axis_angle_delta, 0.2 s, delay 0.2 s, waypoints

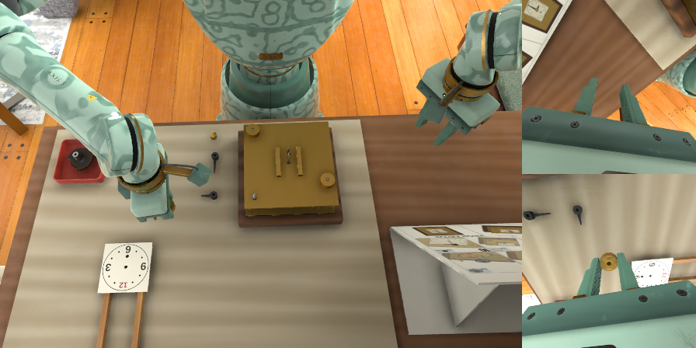R 574 -197 93, 0 0 -100, 99 13 0, 26. L 458 281 132, 1 -1 -100, -86 -51 0, 36. Base. Camera 818 -17 706, -44 -2 -90, 2 100 -3

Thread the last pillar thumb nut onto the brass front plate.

right position: -0.9 5.0 4.0; rotation: -0.01 0.01 1.00 35.2; gripper: 0.0
left position: 0.0 0.1 0.1; rotation: -0.19 -0.52 -0.83 0.3
base: 0.0 0.0 0.0
